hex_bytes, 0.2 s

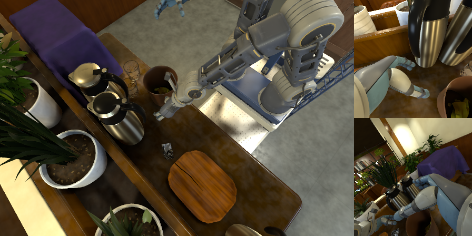R -45 474 622, -14 15 -98, -99 2 14, 81, tips 13 -10 103, 18 89 104, 3 90 105, -11 90 102. L -88 682 334, -36 80 49, 51 -27 82, 69, tips 12 1 105, 20 -80 105, 5 -80 105, -8 -33 55. Camera 877, -3 92 38, 100 3 0

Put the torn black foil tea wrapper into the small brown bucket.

8017FE80380080080000080080080080080080080080080080080080068863F7B58098AB91A26C800800800800800800800800800800800800
